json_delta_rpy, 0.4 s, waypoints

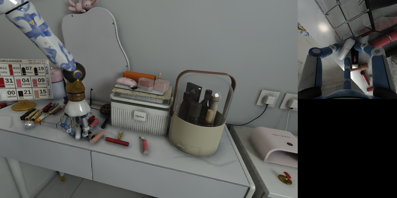R 530 -21 20, -1 0 -100, 93 -36 -1, 43, tips 0 -29 147, 25 14 146, -26 15 147. Base. Camera 370 -594 419, 63 67 -39, 75 -65 9

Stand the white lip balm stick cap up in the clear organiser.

{"arm": {"position": {"x": 0.1, "y": 0.1, "z": -9.7}, "rotation": {"roll": 0.0, "pitch": -0.1, "yaw": 0.5}, "thumb": {"thumb_x": 0.0, "thumb_y": -0.1, "thumb_z": 0.0}, "index": {"index_x": 0.3, "index_y": 0.1, "index_z": 0.9}, "middle": {"middle_x": -0.2, "middle_y": 0.0, "middle_z": 0.0}}, "base": {"forward": -0.4, "left": -0.7, "turn_left": 0.0}}
